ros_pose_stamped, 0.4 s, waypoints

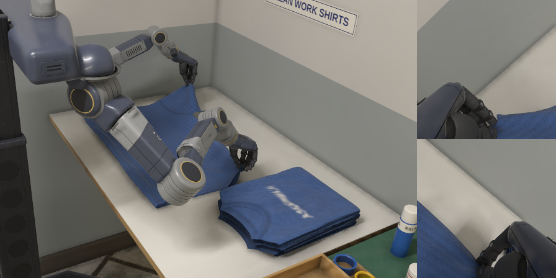R 566 -200 861, 11 0 -99, 99 1 11, 0, tips 16 40 125, 22 52 126, 9 52 126, -13 47 122, -28 49 109. L 662 310 940, 11 -1 -99, -99 12 -11, 0, tips 16 -39 125, 23 -53 126, 4 -49 127, -13 -47 121, -28 -48 109. Base. Camera -302 -1289 1692, 49 73 -47, 85 -53 7
right_pose: {position: {x: 0.5663, y: -0.2000, z: 0.8610}, orientation: {x: 0.703, y: 0.710, z: 0.038, w: 0.038}}
right_gripper: {position: 0.0000}
right_thumb: {thumb_x: 0.0157, thumb_y: 0.0397, thumb_z: 0.1248}
right_index: {index_x: 0.0220, index_y: 0.0516, index_z: 0.1261}
right_middle: {middle_x: 0.0086, middle_y: 0.0523, middle_z: 0.1258}
right_ring: {ring_x: -0.0128, ring_y: 0.0466, ring_z: 0.1219}
right_little: {little_x: -0.0281, little_y: 0.0489, little_z: 0.1090}
left_pose: {position: {x: 0.6616, y: 0.3104, z: 0.9395}, orientation: {x: -0.662, y: 0.747, z: -0.041, w: 0.036}}
left_gripper: {position: 0.0000}
left_thumb: {thumb_x: 0.0157, thumb_y: -0.0394, thumb_z: 0.1251}
left_index: {index_x: 0.0226, index_y: -0.0527, index_z: 0.1262}
left_middle: {middle_x: 0.0044, middle_y: -0.0494, middle_z: 0.1266}
left_ring: {ring_x: -0.0128, ring_y: -0.0467, ring_z: 0.1215}
left_little: {little_x: -0.0278, little_y: -0.0484, little_z: 0.1092}
base: {forward: 0.0000, left: 0.0000, turn_left: 0.000}

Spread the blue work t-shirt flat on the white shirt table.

right_pose: {position: {x: 0.5555, y: -0.2001, z: 0.8686}, orientation: {x: 0.702, y: 0.709, z: 0.052, w: 0.051}}
right_thumb: {thumb_x: 0.0206, thumb_y: 0.0789, thumb_z: 0.1032}
right_index: {index_x: 0.0185, index_y: 0.0287, index_z: 0.1150}
right_middle: {middle_x: 0.0052, middle_y: 0.0395, middle_z: 0.1189}
right_ring: {ring_x: -0.0128, ring_y: 0.0465, ring_z: 0.1219}
right_little: {little_x: -0.0279, little_y: 0.0496, little_z: 0.1090}
left_pose: {position: {x: 0.6292, y: 0.3104, z: 0.9649}, orientation: {x: -0.668, y: 0.740, z: -0.058, w: 0.052}}
left_gripper: {position: 0.0002}
left_thumb: {thumb_x: 0.0207, thumb_y: -0.0804, thumb_z: 0.1023}
left_index: {index_x: 0.0184, index_y: -0.0296, index_z: 0.1147}
left_middle: {middle_x: 0.0049, middle_y: -0.0357, middle_z: 0.1192}
left_ring: {ring_x: -0.0128, ring_y: -0.0466, ring_z: 0.1215}
left_little: {little_x: -0.0277, little_y: -0.0484, little_z: 0.1092}
base: {forward: 0.0002, left: 0.0000, turn_left: 0.000}
